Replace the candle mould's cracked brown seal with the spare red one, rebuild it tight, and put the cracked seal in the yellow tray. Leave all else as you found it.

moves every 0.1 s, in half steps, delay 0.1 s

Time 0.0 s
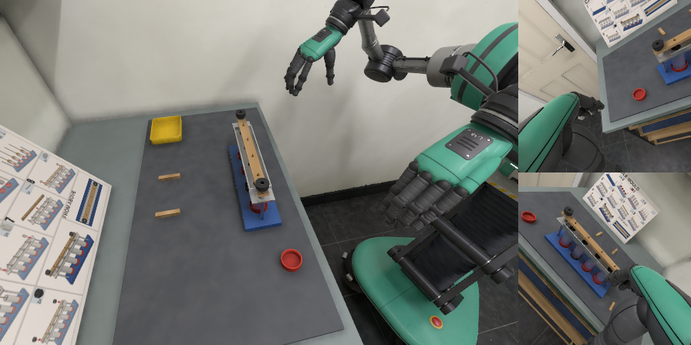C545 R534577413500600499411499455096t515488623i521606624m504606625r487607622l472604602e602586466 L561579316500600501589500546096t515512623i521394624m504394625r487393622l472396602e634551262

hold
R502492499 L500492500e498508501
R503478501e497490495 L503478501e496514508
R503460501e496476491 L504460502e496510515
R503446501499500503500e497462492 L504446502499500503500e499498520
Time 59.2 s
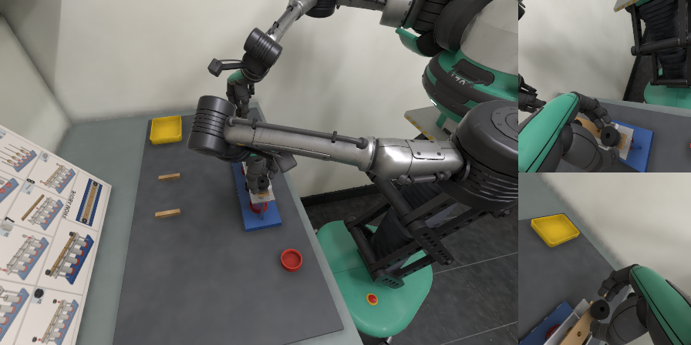C545 R485594410499600499454500589037t515521624i524573625m506572625r490540566l479539560e541535460 L500594341500600502447502415037t515479625i524427626m506427626r490459566l478461559e564545305

L502500499
L500500500500500500500
Rt500502500i500498500m500498500 Lt500496500i500504500m500504500
Rt500508500i500493500m500493500 Lt500490500i500510500m500509500
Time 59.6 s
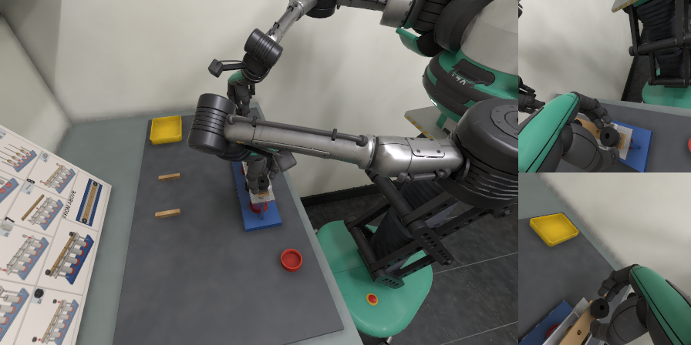C545 R485594410500600500454500589037t515521624i524573625m506572625r490540566l479539560e541535460 L500594341499600501447501415037t515479625i524427626m506427626r490459566l478461559e564545305

R500498500500498500500t500511500i500489500m500490500 L500500500500498500500t500496499i500502499m500502499
R500498500500496500500t500503500i500499500m500499500 L500500500500496500500t501492498i499504499m500503499r500500499l500500499
R500500500500494500500t501506498i499500499m500499499r500501498l500501498 L501500502500492500500t501488497i499504499m500504498r500500497l501500497
R500500500500482500500t501512497i499497499m500496498r500500497l500500497 L503498501500480500500t501485496i499506499m500506498
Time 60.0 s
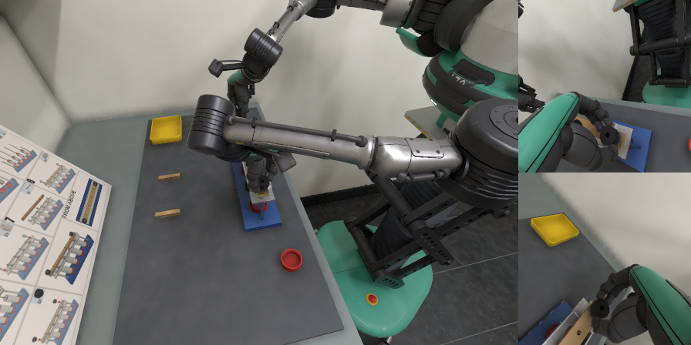C545 R485594410500600500453500588025t515526625i524566625m506567625r490540566l479539560e541535460 L500594341499600502448501415026t515474624i524433625m506432625r490459566l478461559e564545305

R501500502500464500500t501513497i499495499r500500497 L503498501500460500500r500500497l501499497
R501498504500434500500i499494499m500493498r500500497l501500497e524486554 L501500502500428500500t502485496i499507498m500504499r500500497
R501498504499408498500t501513497r500500497 L501500502500400500500l500500498
R501498504497394499500r500500497l501501498 L500500500502384499500r500500497l500500498e572496392
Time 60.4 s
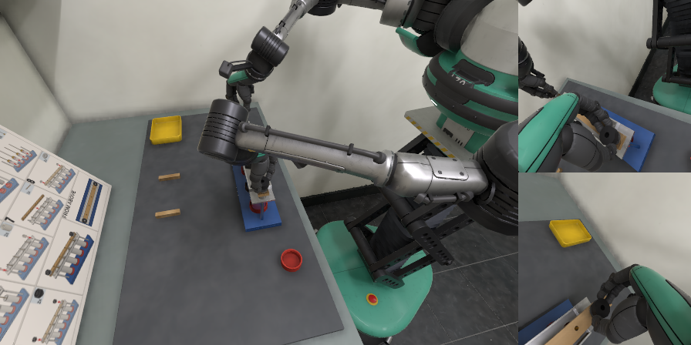C545 R485594410500600500433500574023t515528624i523566625m506566625r490540562l479539556e543534465 L500595341499600500473500404022t514472624i523434625m506435624r490459562l479460555e569546295

R499498503498392501500r500500497l500500498 L500500500503382501500l500500498
R499498503498398501500t499513496l500500498 L499500503503390501500e556468433
R499500503498406501500r500501497l500500498 L499500503503400501500t503486496r500499498l500499498
R499498503498414501500 L499500503503406501500
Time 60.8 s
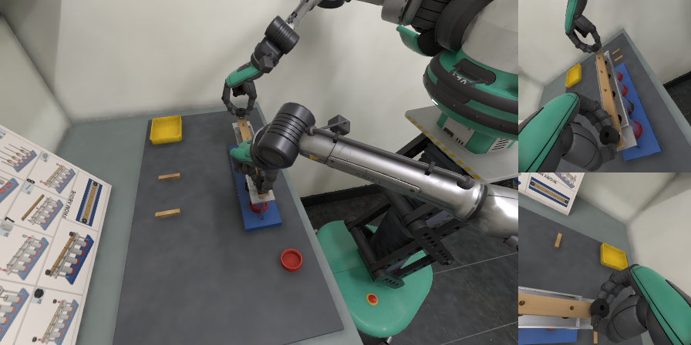C545 R485594410500600500401500512023t516528624i523566625m506566625r491540559l479540553e553534481 L500595341499600500549500413022t514472624i523434625m506435624r490460559l479460553e581543276

R499500503498416501500 L499500503502410499500
R499500503499418498500r499501499l500501499 L499500503502410499500t504486497r500499499l500499499
R498500501499416498500 L498500501502408499500
R498500501497412499500 L498500501500404500500
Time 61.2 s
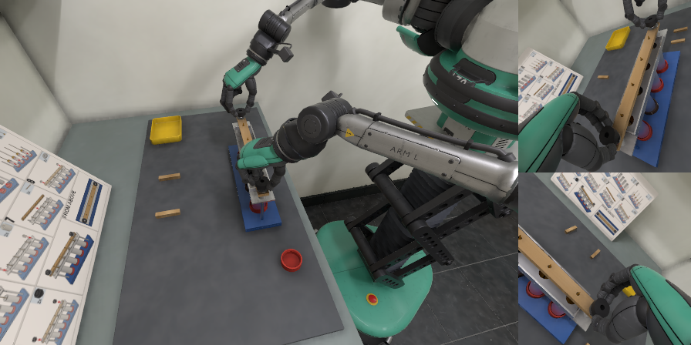C545 R485594410500600500411500455023t516528624i523567625m506566625r490541557l479540552e559536488 L500595341500600502591501458022t514472624i523434625m506435624r490459557l478459551e585537273

R498500501497408499500t499512497r500502499l500501499 L498500501499400498500r499499499
R498502501497406499500 L498500501499396498500e450494555
R498502501499402498500 L498502501499394498500
R498502501499398498500 L497502499499388498500e441498581
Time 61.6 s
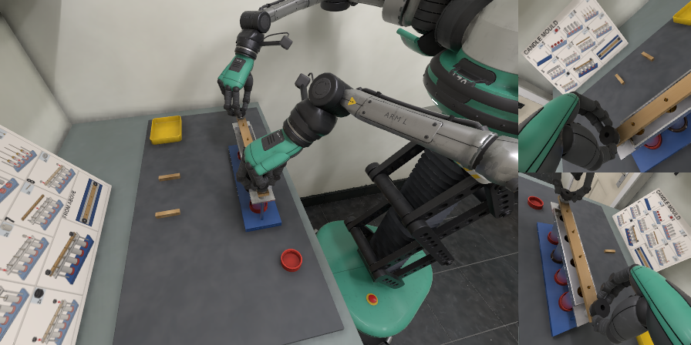C545 R485594411500600500453500412023t515528624i523566625m506566625r490543556l478542551e558539487 L500595341499600503597500524022t515472624i523434625m506435624r490457556l478458551e579536279

R497502499499396498500 L497502499498386497500
R499502498497408499500 L497502499498400497500
R499502498499428498500 L497502499498422497500
R499502498499460498500 L499502498499454498500
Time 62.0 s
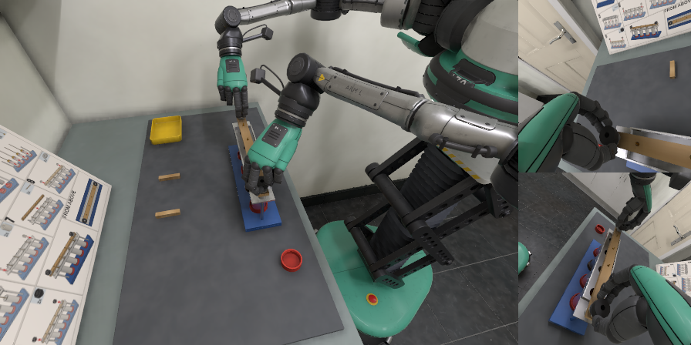C545 R485594411499600499518499402023t515528624i523566625m507567625r490543556l478542551e549543475 L500595341498600502557499582022t515472624i523434625m506435624r490457556l478458551e569537294

R499502498501484497500
hold
hold
hold
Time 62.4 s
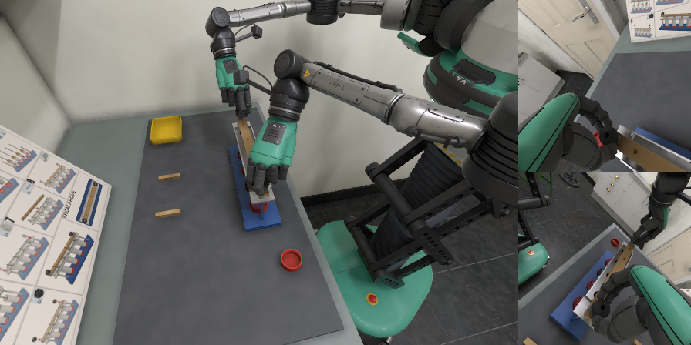C545 R485594411500600499536499407023t515528624i523566625m507567625r490543556l478542551e546543470 L500595341498600502539499592022t515472624i523434625m506435624r490457556l478458551e566538299

R500502500500492500500t500506498i500497499m500496499 L499502498498492497500t502493498i500503499m500502499
R500502500500484500500t500499500i500499500m500499500 L499502498499484498500t500499500i500500501m500501500e492498517
R499502498500480500500i500501500m500501500 L497502499499480498500t500501500i500499500m500499500
R497500499502482499500t500499500i500502500m500502500 L497502499499480498500t500501500i500498500m500498500e493488522
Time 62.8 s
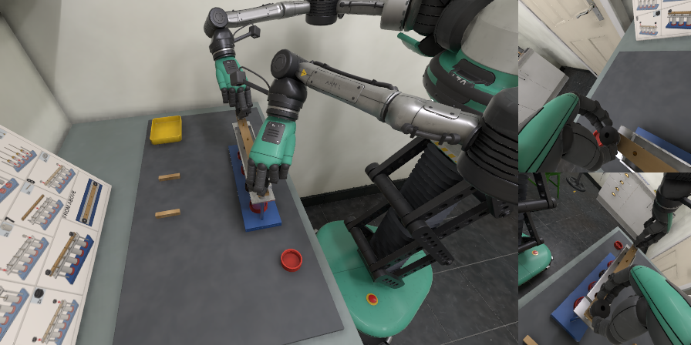C545 R485594411500600499542499409025t514526624i523566625m507567625r490543556l478542551e545544469 L500595341498600501533499594024t514474625i523434626m506435624r490457556l478458551e566538301

R497494499t500499500i500503500m500503500 L500496500t501501500i500497500m500497500
R498484501t500498500i500503500m500503500 L500484500t501502500i500497500m500497500e501480504
R499468503501504502500t500492500i500509500m500508500r500498504l500499503 L501470502t500509500i500492500m500491501r500500503l500501503e501478502
R499454506501510502500t500491500r500499504 L500462507500506500500t500513500i500487500m500486501r500501504e501476502
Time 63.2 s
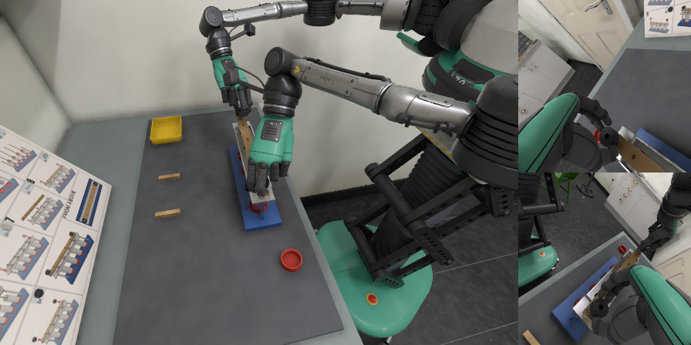C545 R484592411501600499548499412031t514524624i523570625m507570625r490543556l478542551e543543466 L500593341499600501526499597030t515476625i523430625m506432624r490457556l478458551e565536303

R491454516500528500500m500505500r500498507l501498506 L497462524500522500500t500515500i500484500m500484501r500502507l501502506e503478501
R482460524500546500500t501497500l500499503 L492472539500538500500i500490500l501501503e501480504
R475468534500564500500r500499505l500500503 L487482557500554500500r500499503l500500503
R471470539500572500500r500500502l500500502 L488492568500566500500r500500502l500500502
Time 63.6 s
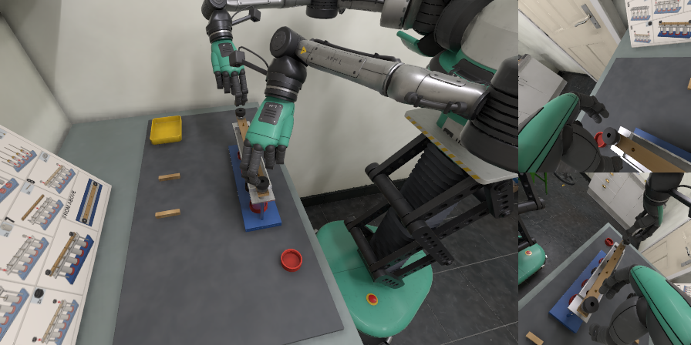C545 R482584414500600500527500404045t515517624i523577625m507577625r490540563l478540556e546540470 L499587346499600501543500590062t515492625i524414625m506415626r490459563l478460556e565531304

R470472542500578500500r500500502e537484555 L487496574500572500500r500500502
R469470540498578501500l501500501e540480553 L486496572499572503500
R471472539499578503500l501500501 L484496573499572503500r500501501l501500501
R471472539501576502500 L485496570501570502500
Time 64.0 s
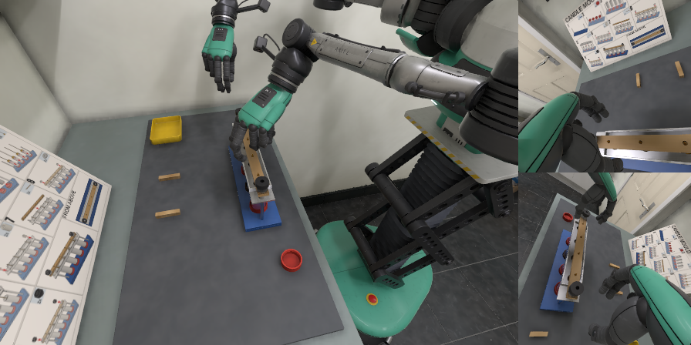C545 R476578422500600499474499403046t515516624i523577625m507577625r490540566l479540558e553537481 L496586360499600501580500560064t515493625i524414625m506414626r490459565l478460558e565530305

R472472538500574500500l500499501 L485502568501560502500
R473474535500568500500 L488510558501548502500l500501501
R479480526500552500500 L492524542501530502500
R487488516500536500500 L494530523503514501500
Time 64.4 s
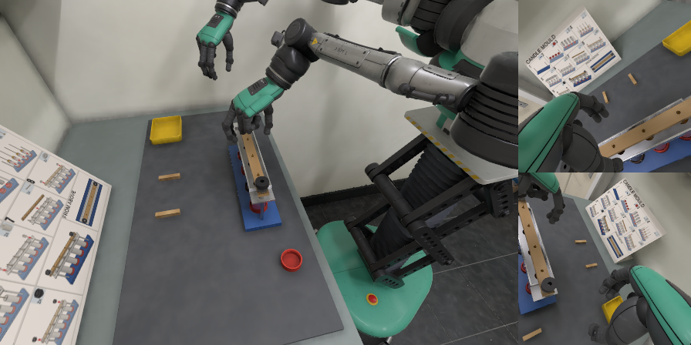C545 R470573430500600499432500427046t515516624i523577625m507577625r490540566l479539559e558534487 L493587373499600501597501525064t515493625i524414625m506414626r490460566l479461559e564531307

R494496509500518500500 L497528509
L499520503
R500498500 L500510500
hold
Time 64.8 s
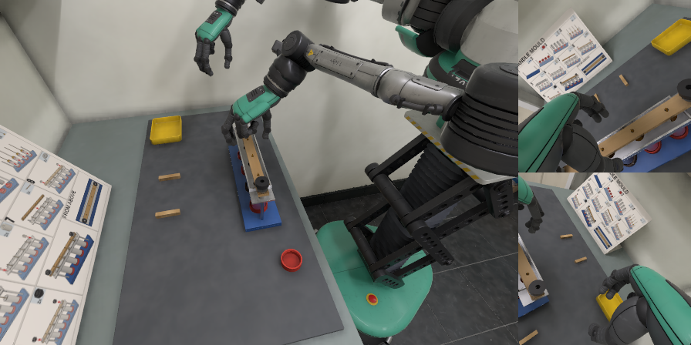C545 R469572431500600499424499435046t515516624i523577625m507577625r490540566l479539559e559534488 L492592375499600502598500522064t515493625i524414625m506414626r490460566l478461560e563535308

hold
hold
L502506499
L502514499
L503528501499500498500
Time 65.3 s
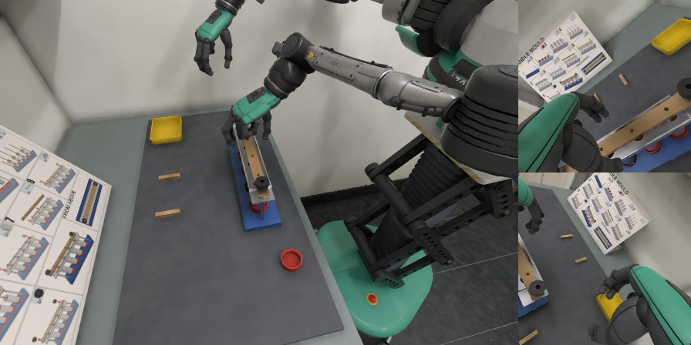C545 R469572431500600499424499435046t515516624i523577625m507577625r490540566l479539559e559534488 L492593375499600502598501522064t515493625i524414625m506414626r490460566l478461560e563535308

L503538501497500499500
L502546499
L499544498
L500536500
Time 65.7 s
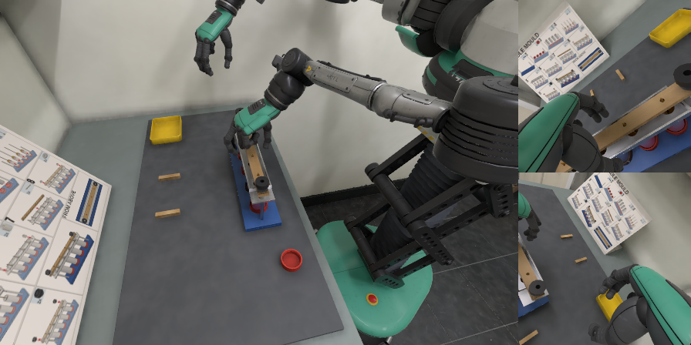C545 R469572431500600499424499435046t515516624i523577625m507577625r490540566l479539559e559534488 L493601375499600500598500522064t515493625i524414625m506414626r490460566l478461560e563538308

L502522499500500500500
L502510499e499498503
hold
hold
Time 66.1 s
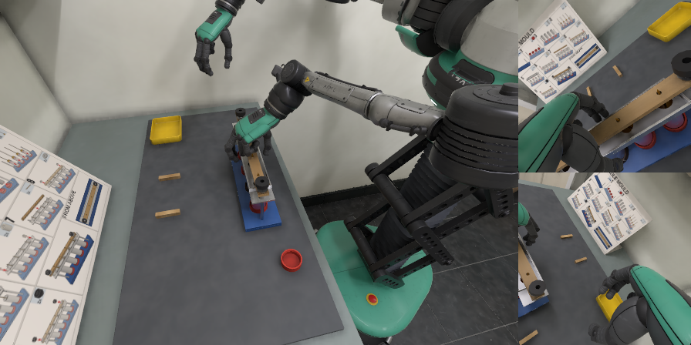C545 R469572431500600499424499435046t515516624i523577625m507577625r490540566l479539559e559534488 L493605375499600500598500522064t515493625i524414625m506414626r490460566l478461560e563541309

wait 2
Lt500495500i500505500m501506500
Lt500490500i500511500m501511500
Lt500489500i500512500m500512500
Lt500490500i500511500m500511500
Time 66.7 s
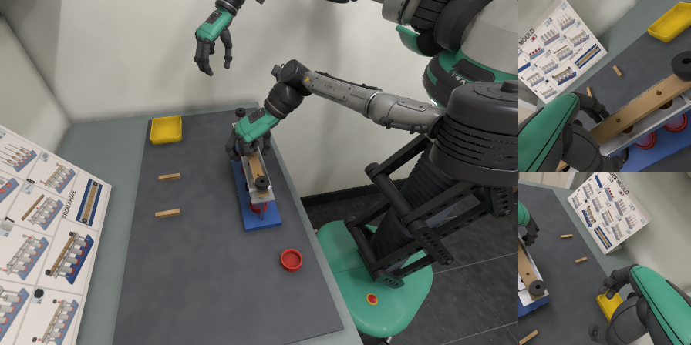C545 R469572431500600499424500435046t515516624i523577625m507577625r490540566l479539559e559533488 L493605375499600500598500522053t515488625i524419625m507420626r490460566l478461560e563540309

Lt500494499i500503499m500504498
L503500501t502477495i499510498m499511496r500499498l501499498
Lt503462489i498517496m499518493r500500497
Lt504459486i498521495m499521492r500500497l501500497
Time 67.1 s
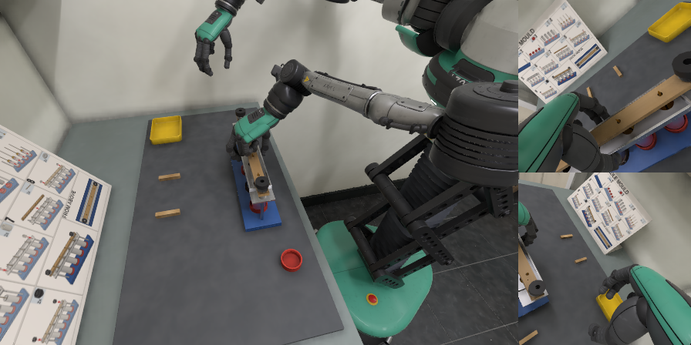C545 R469572431500600499424500435046t515516624i523577625m507577625r490540566l479539559e559533488 L493605375500600500598500522047t515485625i524423625m507423626r490460565l479461559e563540309

L502496499t504458486i498524495m499524492r500500497l501500497
L500490500i498524494r500500497
L500486500r500500497l500500498
L501482502t504458485r500500497l500500498
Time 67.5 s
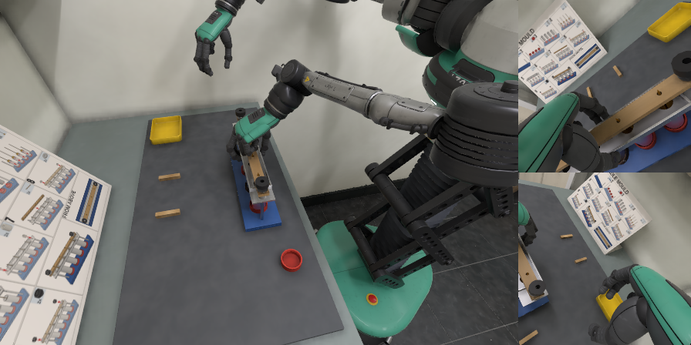C545 R469572431500600499424500435046t515516624i523577625m507577625r490540566l479539559e559533488 L493605375500600500598500522045t515484625i524423626m506423625r490460561l479460556e563540309

L503484501
Li498523494r500499497l500499498
hold
hold
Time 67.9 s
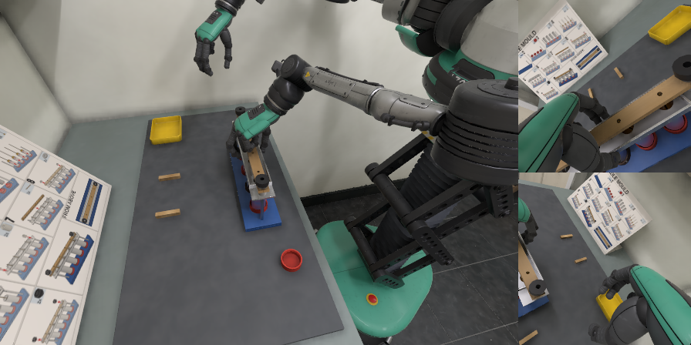C545 R469572431500600499424500435046t515516624i523577625m507577625r490540566l479539559e559533488 L493602375500600500598500522045t515484624i524424625m506423626r490460558l479460553e563539309

L502492499r500499499l500499499
L502488499
L502478499
L502472499r500499499l500499499
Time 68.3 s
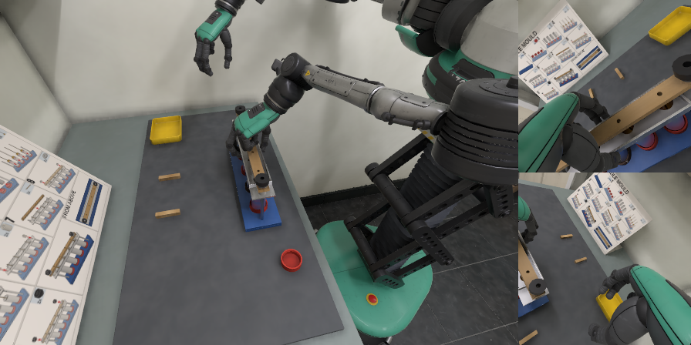C545 R469572431500600499424500435046t515516624i523577625m507577625r490540566l479539559e559533488 L493601375500600500598500522045t515484624i524424625m506423626r490459557l478459552e563539309

L502472499
L500478500
L500484500
hold
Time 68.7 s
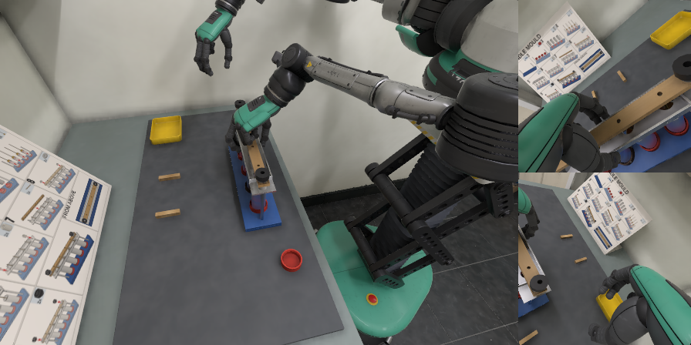C545 R469572431500600499424499435046t515516624i523577625m507577625r490540566l479539559e559533488 L493597375499600500598500522045t515484624i524424625m506424626r490458556l478458551e563537308

hold
hold
L502494499503500501500
L502488499
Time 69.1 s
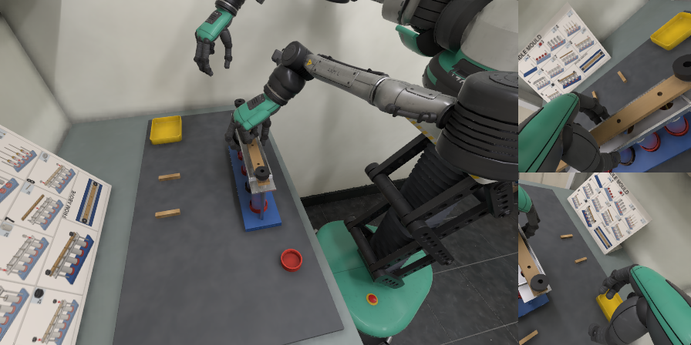C545 R469572431500600499424500435046t515516624i523577625m507577625r490540566l479539559e559533488 L493596375500600500598500522045t515484624i524424625m506424626r490458556l478458551e563537308

L500478500
L500470500
L500470500
L502476499
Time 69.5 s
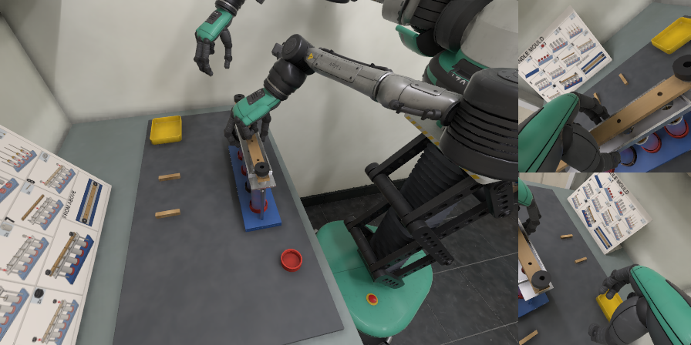C545 R469572431500600499424500435046t515516624i523577625m507577625r490540566l479539559e559533488 L492592374499600502598500522045t515484624i524424625m506424626r490458556l478458551e563536307

hold
hold
hold
hold
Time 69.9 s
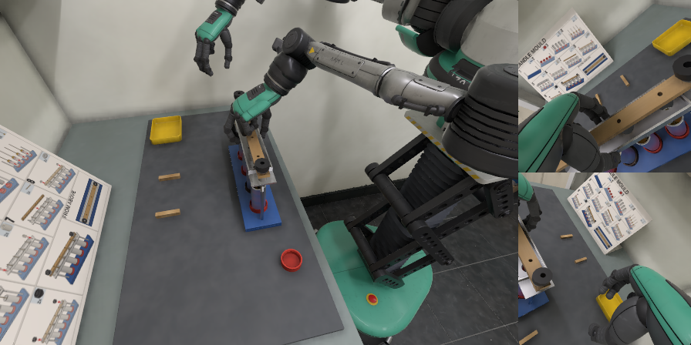C545 R469572431500600499424500435046t515516624i523577625m507577625r490540566l479539559e559533488 L492590374499600502598500522045t515484624i524424625m506424626r490458556l478458551e564535307

Rt500497501i500505501m499496498
Rt500488502i497514502m498480488 L501496502
Rt500479500i494522500m499472472
Rt500477498i494522498m501474459
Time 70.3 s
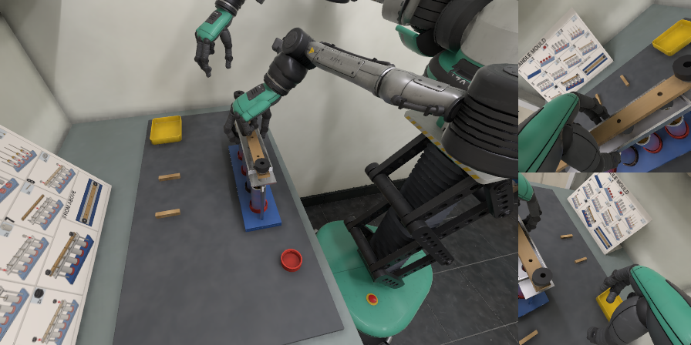C545 R469572431500600499424500435052t515508626i522588627m505562617r490540566l479539559e559533488 L492590375499600502598500522045t515484624i524424625m506424626r490458556l478458551e564535307

Rt500484497i495514497m502488465
Rt500492498m501496483
Rm500499494
Rm500500497
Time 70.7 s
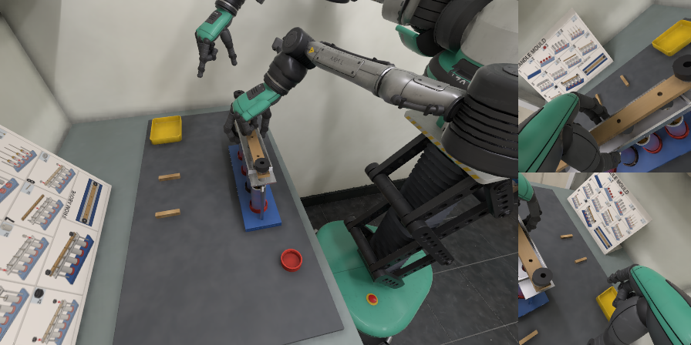C545 R469572431500600499424499435071t515488623i516606624m506543577r490540566l479539559e559533488 L492590375499600502598500522045t515484624i524424625m506424626r490458556l478458551e564535307

Rt500508501i500497501 L499498498
Rt500513502i499492502 L495498496e502492499
Rt500516501i500489502 L489496491
Rt500513500i500488500 L478494481
Rt500510500i500489500 L467496469
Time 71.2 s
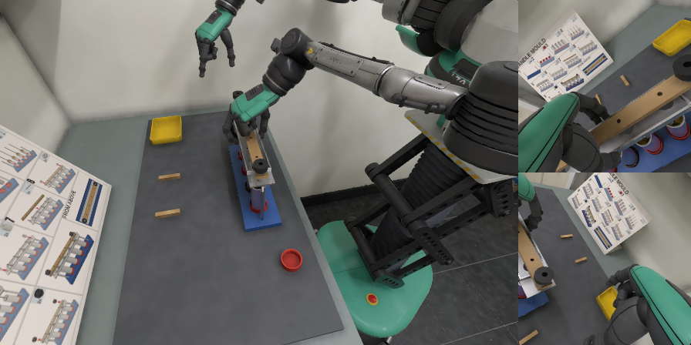C545 R469572431500600499424499435055t515501625i515598626m506544575r490540566l479539559e559533488 L491590374499600502598500522045t515484624i524424625m506424626r490458556l478458551e564534307

Rt500511500i500490500 L456496460
Rt500514500i500488500 L449494452
Rt500512500i500489500 L452494443
Rt500509500i500489500 L459498436
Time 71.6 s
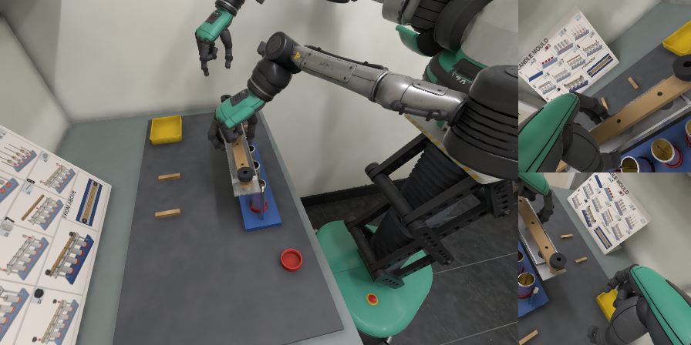C545 R469572431500600499424500435033t515516625i515583626m506544575r490540566l479539559e559533488 L483590367500600501598500522045t515484624i524424625m506424626r490458556l478458551e564535306

Rt500508500i500488500 L472502422e509500467
Rt500509500i500487500 L483506413498500501500e516500456
R504498495501502502500t500502499i500496499m500500499 L493514406e524506443
R507500486501504502500t501508498i501492498m500500498r500500498l500501499 L503524407e526512442
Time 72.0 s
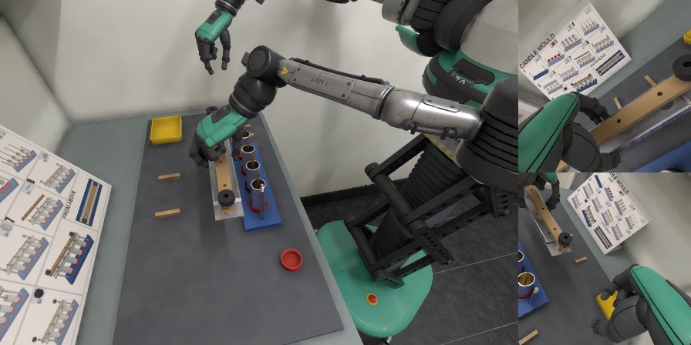C545 R469572431500600499424500435013t515527625i515568626m506544575r490540566l479539559e559533488 L477591352499600501598500522045t515484624i524424625m506424626r490458556l478458551e566536300

R515504468500508500500t500500499i500499500m500499500r500500501l501500500 L509536410e529514442
R523504451500512500500t500504499i500495499m500499500r499500500 L510540411e531516446
R530508434500518500500t500507498i501492498m500500497r500500498l500500498 L513548412e532520450
R536510421500522500500t501511497i502488496m500500497l500500497 L515548411e533520452
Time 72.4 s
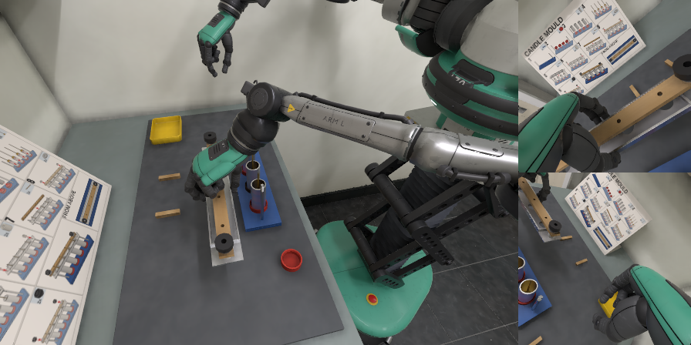C545 R471573426500600499421499439007t515531623i516563625m507543574r490540566l479539559e559533488 L478597334499600501598501522045t515484624i524424625m506424626r490458556l478458551e571539289

R539512411500524500500m500500497r500500497l501500497e482486481 L515550415e532520457
R539512411500524500500t499492503i498508503m500500503r500500502l500500502e478484474 L513552422e529522464
R538510412500524500500t499495502i498505502m500500503r500500502l500500502 L508554437e522522476
R539512414500524500500t499493503i498508503m500500503r500500503l500500503 L508560451e514526486
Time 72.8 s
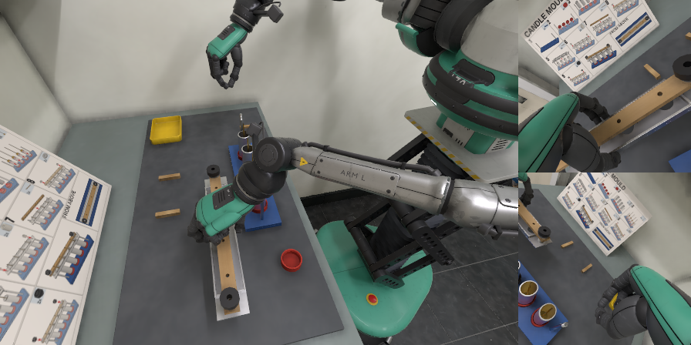C545 R478575409500600499412500452000t516538622i517555623m507543571r490540563l479539557e556530484 L480608317499600501598501522045t515484624i524424625m506424626r490458556l478458551e578543280

R540512413500524500500t500497501 L506564472e505528497
R539512414500524500500 L504564488e499528506
R538512412500522500500 L502556499e495526511
R534510415500520500500 L500542500e497520509
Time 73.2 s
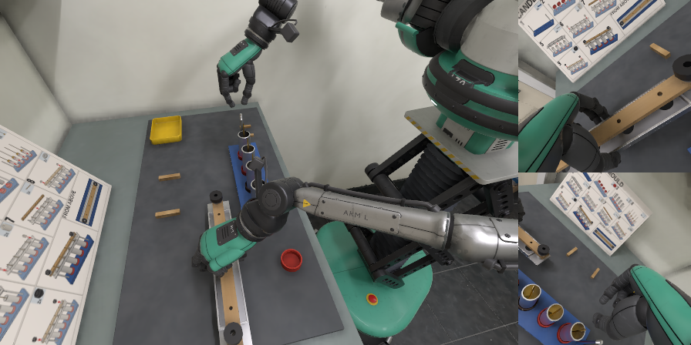C545 R486578391500600500406500467006t515532624i515562626m507543574r490540566l479539560e550528475 L481621310500600501598500522045t515484624i524424625m506424626r490458556l478458551e579549279

R532514418500516500500 L501530502e497514507
R526516427500512500500 L501518502
R519522442 L500508500
R513528455498502501500
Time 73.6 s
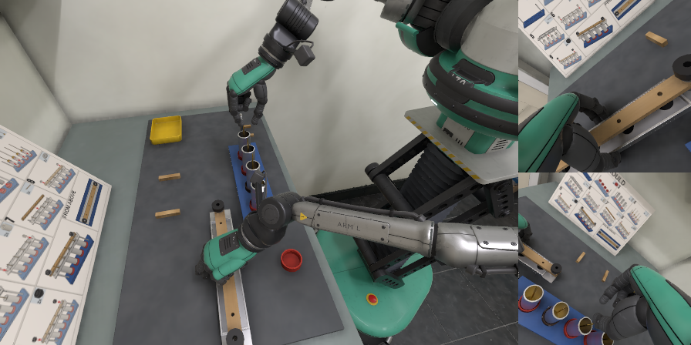C545 R492581375500600500402500478006t515531624i515563626m507543574r490540566l479539560e543526462 L481628310499600501598500522045t515484624i524424625m506424626r490458556l478458551e579552281

R508534473 Lt503457485i497523494m500522492r499499500
R504534485 L501498502
R501526494
R501518497
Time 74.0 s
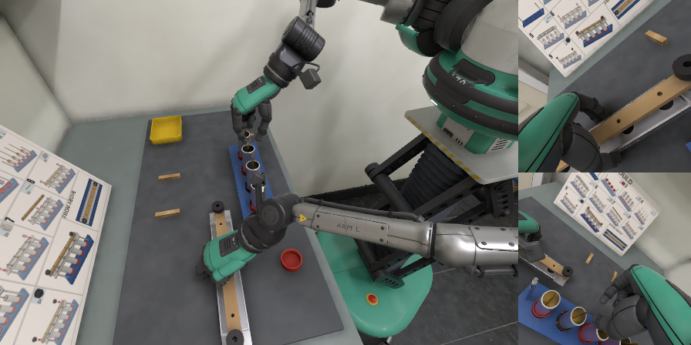C545 R494587368500600499402500480006t515531624i515563626m507543574r490540566l479539560e541529456 L481629309499600501598501522045t515484624i523424625m507424625r490457556l478458551e579552281

hold
R501502502
hold
hold
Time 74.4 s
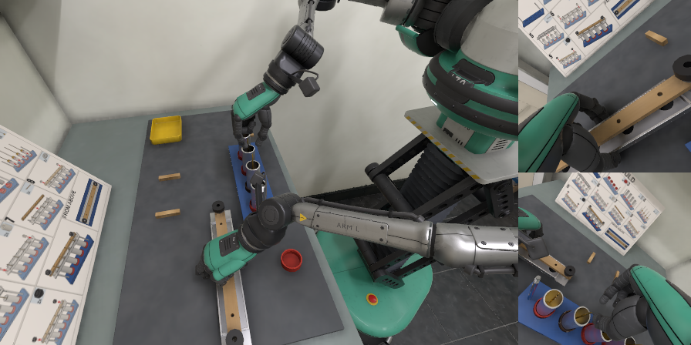C545 R494589368500600499402500479006t515531624i515563626m507543574r490540566l479539560e540530456 L481629310499600501598501522045t514484624i523424625m507424625r490457556l478458551e579552281

hold
R502504499 Lt501477495i499512498m500512497
R502510499 Lt501500500i500501500m500501500
R502522499 Lt500501500i500499500m500499500
R503530501 L502494499t500501500i500498500m500498500
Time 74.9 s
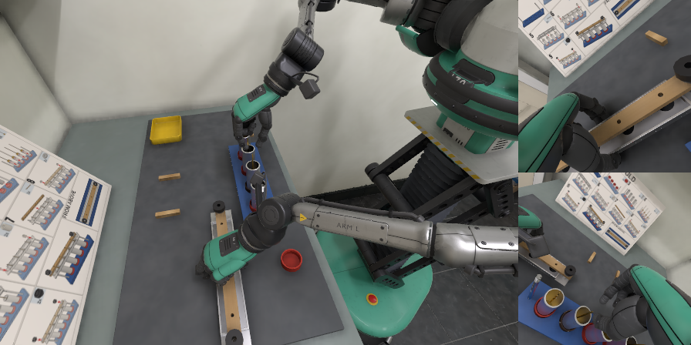C545 R494591368500600499402500479006t515531624i515563626m507543574r490540566l479539560e540530456 L481629310499600501598501522048t515487624i523423625m507423626r490457556l478458551e579552281

R503534501 L502488499t500501500i500498500m500498500
R503532501e498510497 L500478500t500501500i500497500m500498500
R502526499e499506498 L500462500t500507500i500492500m500493500r500501504l501502502
R500518500498500501500e499506498 L500448500t500507500i500491500m499492500l500501502
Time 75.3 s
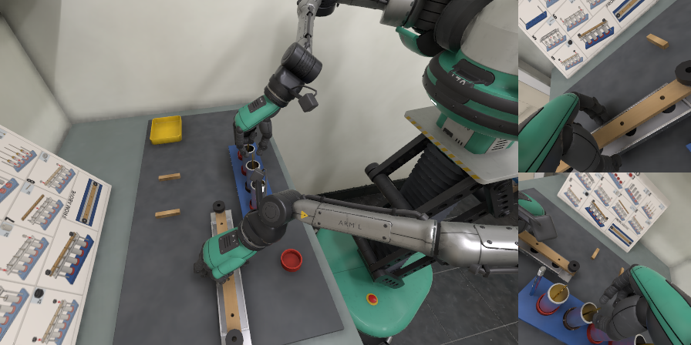C545 R494597368500600499402500479006t515531624i515563626m507543574r490540566l479539560e540533455 L481626310499600501598501522053t514488625i523420625m507420626r490457556l478458551e579551280

L500438500t501504500i500495500m499495500r500502507l500501504
L503442501i500499500r500500504l500501503
L502450499r500499503l501502504
L500468500t500499500r500500502l501501503
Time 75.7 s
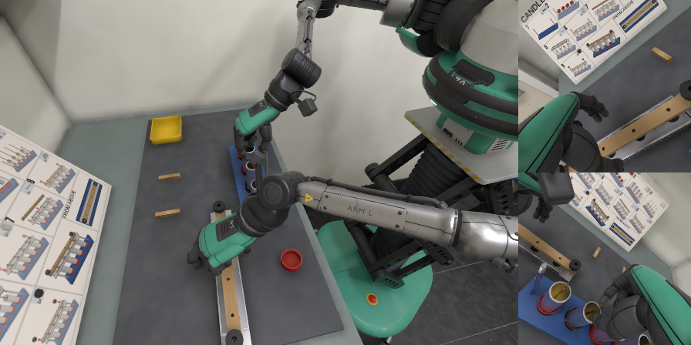C545 R494599368499600499402499479006t515531624i515563626m507543574r490540566l479539560e540534455 L481614309499600501598501522065t515494625i523413626m506414626r490459563l478460555e580547278

L500484500l501501504
Ll500500502
Lr500501501l500500502
L501500502
Lr500501501
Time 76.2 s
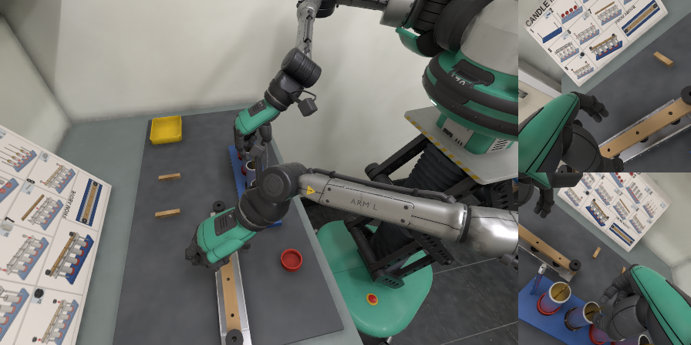C545 R494599368499600499402499479006t515531624i515563626m507543574r490540566l479539560e540534455 L481611310499600501598501522064t515493625i523413626m506414626r490460565l478461560e581545277

Rt500505500i501494500
hold
Rt500505500i501493500
Rt500505500i501494500
Rt500504500i501494499
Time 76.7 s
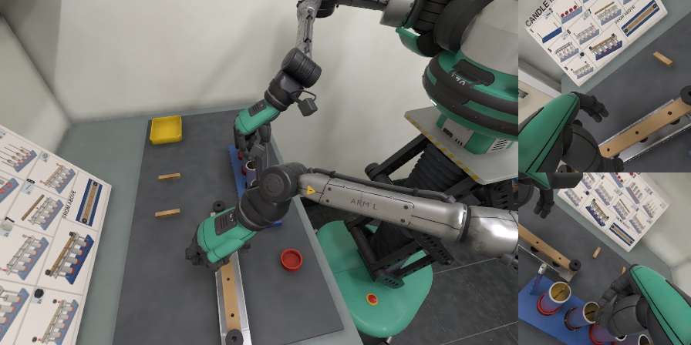C545 R494599368499600499402499479000t515537624i516556626m507543574r490540566l479539560e540534455 L481611310499600501598501522064t515493625i523413626m506414626r490460566l478461560e581545277

Rt500504500
Rt500502499
Rm500500499r500500499l500500499
Rr500500498
